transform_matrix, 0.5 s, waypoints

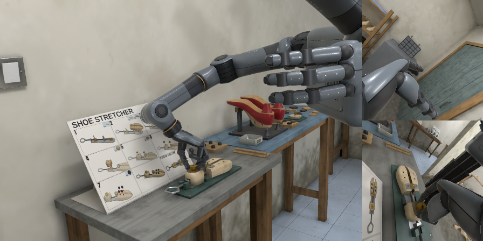R 489 -174 74, 0 -1 -100, -100 -10 0, 17, tips 17 30 123, 25 64 124, 6 65 124, -14 42 56. L 376 424 430, 88 -48 -5, -48 -88 1, 96, tips 17 13 122, 29 -106 123, 6 -107 125, -18 -107 121. Base. Camera 532 894 465, -1 -98 -22, -100 3 -6
right matrix: 0.099 -0.995 0.001 0.489 -0.995 -0.099 -0.007 -0.174 0.007 0.000 -1.000 0.074; gripper: 0.017; thumb: 0.017 0.030 0.123; index: 0.025 0.064 0.124; middle: 0.006 0.065 0.124; ring: -0.014 0.042 0.056
left matrix: 0.054 -0.479 0.876 0.376 -0.015 -0.878 -0.479 0.424 0.998 0.012 -0.055 0.430; gripper: 0.096; thumb: 0.017 0.013 0.122; index: 0.029 -0.106 0.123; middle: 0.006 -0.107 0.125; ring: -0.018 -0.107 0.121
base: 0.000 0.000 0.000

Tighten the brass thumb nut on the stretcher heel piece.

right matrix: 0.390 -0.921 0.005 0.490 -0.921 -0.390 -0.004 -0.174 0.005 -0.003 -1.000 0.074; gripper: 0.025; thumb: 0.016 0.026 0.123; index: 0.025 0.067 0.124; middle: 0.006 0.069 0.125; ring: -0.013 0.041 0.057
left matrix: 0.053 -0.479 0.876 0.375 -0.015 -0.878 -0.479 0.424 0.998 0.012 -0.054 0.430
